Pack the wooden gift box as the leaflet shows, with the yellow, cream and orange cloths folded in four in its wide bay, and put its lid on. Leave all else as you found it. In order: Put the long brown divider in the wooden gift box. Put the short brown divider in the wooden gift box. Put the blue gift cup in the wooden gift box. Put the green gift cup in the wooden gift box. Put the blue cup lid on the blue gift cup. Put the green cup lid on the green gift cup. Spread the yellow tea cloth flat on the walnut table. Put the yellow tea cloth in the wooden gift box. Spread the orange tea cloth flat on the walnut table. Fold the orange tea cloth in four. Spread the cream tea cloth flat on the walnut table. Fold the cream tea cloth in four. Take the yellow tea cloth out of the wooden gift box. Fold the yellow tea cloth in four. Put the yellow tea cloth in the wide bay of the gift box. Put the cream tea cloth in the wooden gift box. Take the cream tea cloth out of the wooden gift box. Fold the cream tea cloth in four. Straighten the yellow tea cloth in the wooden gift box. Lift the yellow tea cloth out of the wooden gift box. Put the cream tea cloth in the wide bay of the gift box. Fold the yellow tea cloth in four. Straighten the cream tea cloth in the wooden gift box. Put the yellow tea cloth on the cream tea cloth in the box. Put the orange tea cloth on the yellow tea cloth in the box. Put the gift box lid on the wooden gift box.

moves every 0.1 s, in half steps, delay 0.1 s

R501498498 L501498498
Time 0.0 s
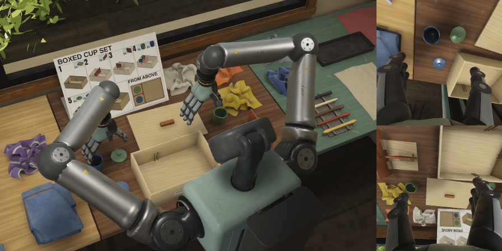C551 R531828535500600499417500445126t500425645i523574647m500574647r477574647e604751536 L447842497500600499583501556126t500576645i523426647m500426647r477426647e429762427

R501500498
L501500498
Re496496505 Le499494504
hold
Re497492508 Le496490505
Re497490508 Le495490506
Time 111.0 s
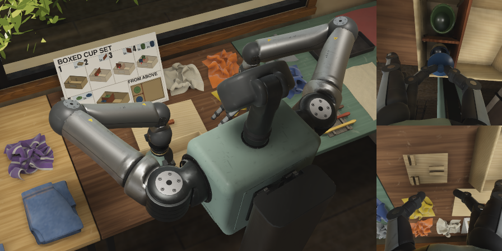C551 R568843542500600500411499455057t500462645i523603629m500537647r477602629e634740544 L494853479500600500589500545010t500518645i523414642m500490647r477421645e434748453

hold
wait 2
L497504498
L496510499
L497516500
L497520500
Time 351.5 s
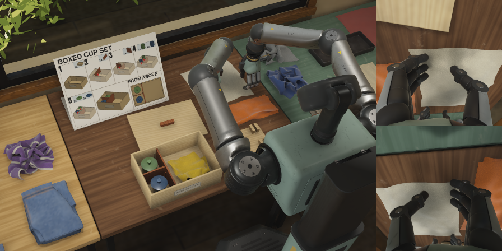C551 R585877623498600505544506410045t500468645i523530647m500530647r477530647e645780579 L541877599497600506457494590045t500532645i523470647m500469647r477470647e528779524

R499498512492500497500 L500498513492500497500
R498498509494500498500 L500498510494500498500
R498498506495502496500 L498496506494500498500
R499498504497502498500 L500498503
R499498502498500499500 L500498500498500499500
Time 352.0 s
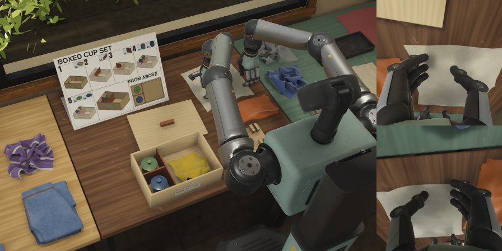C551 R584877627501600499543499410045t500468645i523530647m500530647r477530647e635783576 L540876603501600499456502590045t500532645i523470647m500469647r477470647e540784529

R501498498498500499500 L500498497
hold
hold
hold
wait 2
R499498494 L499498492
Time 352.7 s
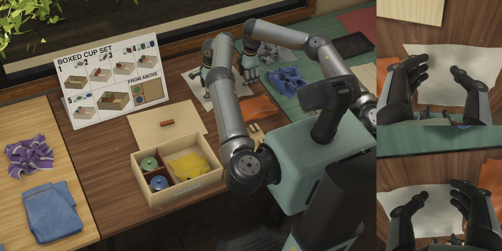C551 R584877627501600498543497410045t500468645i523530647m500530647r477530647e633784575 L540876604501600498456502590045t500532645i523470647m500469647r477470647e543786530

hold
hold
hold
hold
B506503500
B516508500
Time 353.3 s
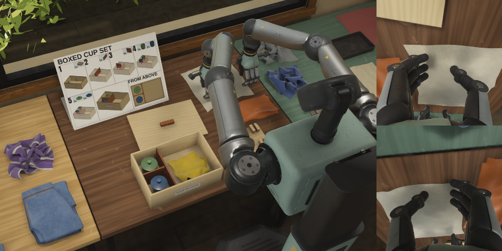C551 R584876627501600498543498410045t500468645i523530647m500530647r477530647e632784576 L540876604501600498456502590045t500532645i523470647m500469647r477470647e541785530

B524512499
B524512499
B516508500
hold
hold
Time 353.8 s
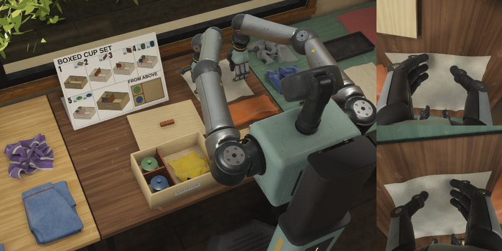C551 R574878635502600497543497410045t500468645i523530647m500530647r477530647e624784582 L530878611502600497456503590045t500532645i523470647m500469647r477470647e533786536

hold
hold
hold
hold
hold
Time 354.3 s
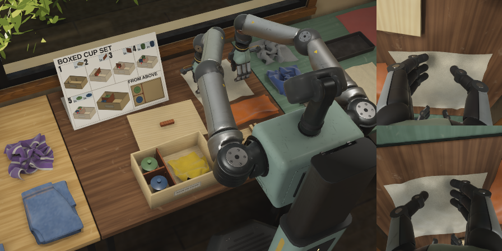C551 R575877634501600497543497410045t500468645i523530647m500530647r477530647e624784582 L532877610501600498456502590045t500532645i523470647m500469647r477470647e533786536

hold
hold
hold
R500500497 L501500496
R500502497500498500500 L501502496500498500500
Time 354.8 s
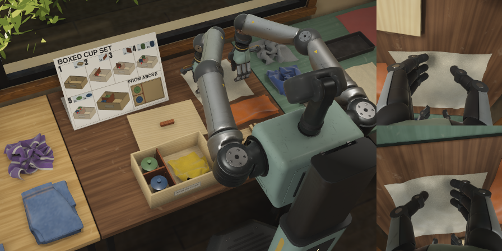C551 R575877634501600498543497410045t500468645i523530647m500530647r477530647e624784582 L532876610501600498456502590045t500532645i523470647m500469647r477470647e533785536

R500504497500496500500 L501504496
R500506497500496500500 L504506495500498500500
R500508497500496500500 L504508495500496500500
R498508499500496500500 L504510495500494500500
R498510499500496500500 L501512496500494500500
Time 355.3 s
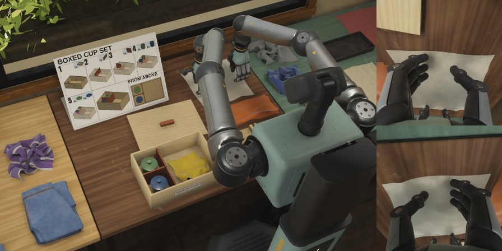C551 R575879634501600497546497411045t500468645i523530647m500530647r477530647e622786581 L533879611501600498453503588045t500532645i523470647m500469647r477470647e535788537

R498510496500496500500 L501510496
R500510497502496501500 L501510496500498500500
R500508497 L501510496
R501508496 L502508494
R501506496 L501506493
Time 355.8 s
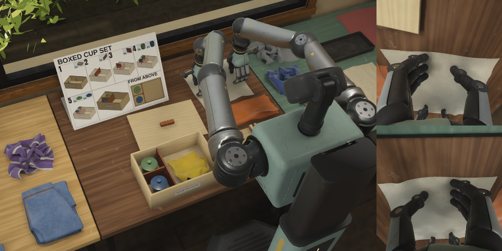C551 R574882635501600498549498413044t500468645i523530647m500530647r477530647e622788581 L533882611501600497452503587045t500532645i523470647m500469647r477470647e536790537

R501506496 L499504494
Rt500499500 L499502494
R502508494
hold
Rt500498500 L501500496500498500500
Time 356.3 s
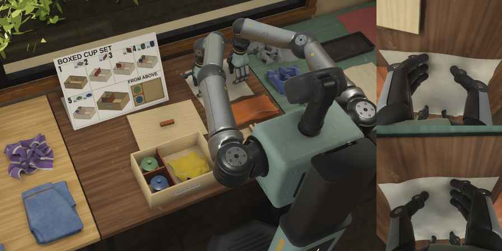C551 R574882635501600499549499413044t500469645i523530647m500530647r477530647e622788582 L533882611501600498452503588045t500532645i523470647m500469647r477470647e536791537

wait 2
R502506494 L499502494
R502504494t500498501
Ri500501500 L499504494t500501500
hold
Rt500498501
Lt500502500
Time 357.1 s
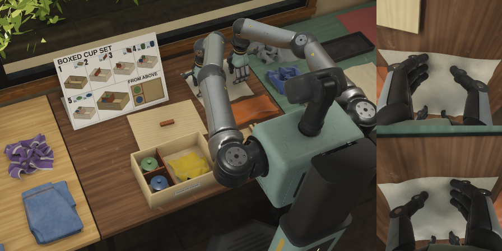C551 R574882635501600499549498413044t500468645i523531646m500530647r477530647e622788582 L533883611501600498451502587044t500532645i523470647m500469647r477470647e536791537

Rt500500501i500499500m500498500r500498500 Lt500499500i500502500m500503500r500502500
Rt500504500i500495500m500495500r500495500 Lt500495500i500505500m500506500r500505500
Rt500505500 Lr500505500
Rt500505500i500495500m500495500r500495500 Li500505500m500506500r500505500
Rt500505500i500495500m500495500r500495500 Lt500495500i500505500m500506500r500505500
Rt500505500i500495500m500495500r500495500 Li500505500m500506500r500505500
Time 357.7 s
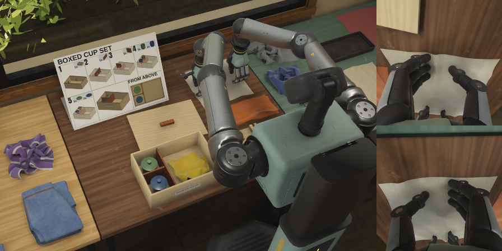C551 R574882635501600499549499413036t500470645i523525646m500524646r477524647e622788582 L533883611501600498451502587034t500528645i523476647m500476647r477476647e536791537

Rt500505500i500495500m500495500r500495500 Lt500496500i500505500m500506500r500505500
Rt500505500i500495500m500495500r500495500 Lt500496500i500505500m500506500r500505500
Rt500505500i500495500m500495500r500495500 Lt500496500i500505500m500506500r500505500
Rt500506500i500495500m500495500r500495500 Lt500496500i500505500m500506500r500505500
Ri500495500m500495500r500495500 Lt500496500i500505500m500506500r500505500
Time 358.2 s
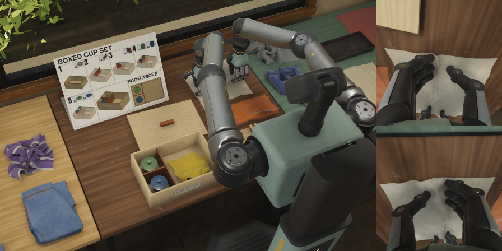C551 R574882635500600499549499413027t500473645i523519646m500518646r477518647e622788582 L533883611501600498451502587022t500523645i523482647m500483647r477482647e536791537

Rt500506500i500495500m500495500r500495500 Lt500496501i500505500m500506500r500505500
Rt500506500i500495500m500495500r500495500 Lt500496501i500505500m500506500r500505500
Rt500506500i500495500m500495500r500495500 Lt500496500i500505500m500506500r500505500
Rt500506499i500495500m500495500r500495500 Lt500495500i500505500m500506500r500505500
Rt500507499i500495500m500495500r500495500 Lt500495500i500505500m500506500r500505500
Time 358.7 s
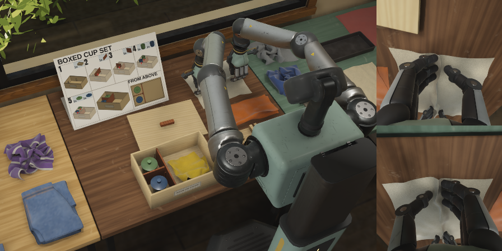C551 R574882635500600499549499413015t500478646i523512647m500511647r477511647e622788582 L533883611501600498451502587009t500518645i523489647m500491647r477489647e536791537

Ri500495500m500495500r500494500 Lt500495500i500505500m500506500r500505500
Rt500506500i500495500m500495500r500494500 Lt500495500i500505500m500506499r500506500
Rt500505500i500495500m500495500r500494500 Lt500494500i500505500m500502499r500506500
Rt500505500i500495500m500495500r500494500 Lt500499500i500505500r500506500
Rt500505500i500495500m500495500 Lt500496499i500501500m500504499r500502499
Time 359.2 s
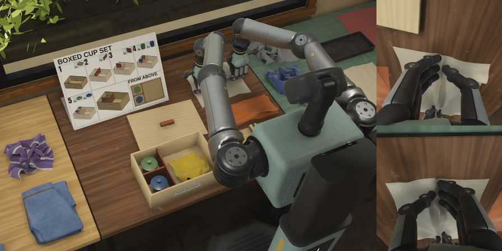C551 R574882635501600499549498413002t500484645i523504647m500504647r477503647e622788581 L533882611501600498451502587004t500515646i523497647m500493648r477496648e536791537

Rt500506500i500496500 Lt500493497i500502499m500507498r500504498
Ri500497500 Lt500490496i500503498m500509497r500504497
Rt500505499
Rt500506497i500498499m500495498r500497498
Rt500509496i500496498m500493497r500496498
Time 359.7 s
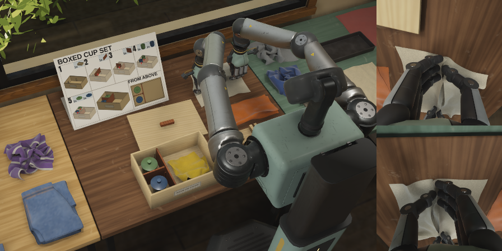C551 R574882635501600499549498413000t500485646i523500646m500503648r477499646e622788581 L533882611501600498451503587001t500514645i523499646m500495647r477500645e536791537

Rt500511496r500496498
Rm500493497
hold
Rt500510496
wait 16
R504504495 L501500496
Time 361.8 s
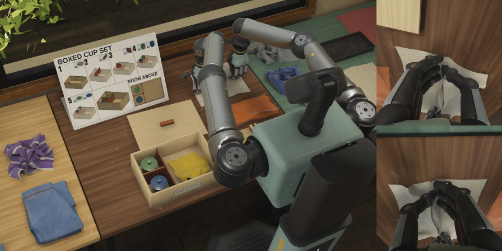C551 R574882635501600498549498413000t500486646i523498645m500504648r477498646e622788581 L533882611501600498451503587001t500514645i523499646m500495647r477500645e536791537

R504498495 L501496496
R504492495 L498488496502502501500
R504484495 L498480496
R501476496502502501500 L499474494
R502472497 L499474494
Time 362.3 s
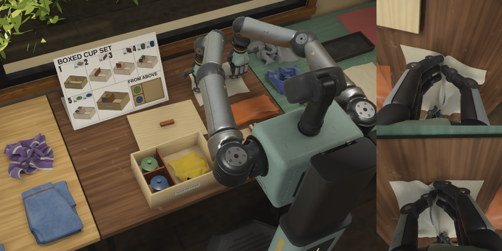C551 R574880635501600498549498413000t500486646i523498645m500504648r477498646e622787582 L533880611501600498452502588000t500513645i523500645m500495647r477500645e535789537

R503472500503502500500 L498472496503502500500
R501474498503500500500 L500472497504502501500
R498472499503500502500 L497472498
R500472500 L497472498502500501500
R501472498503500502500 L500472497503500502500
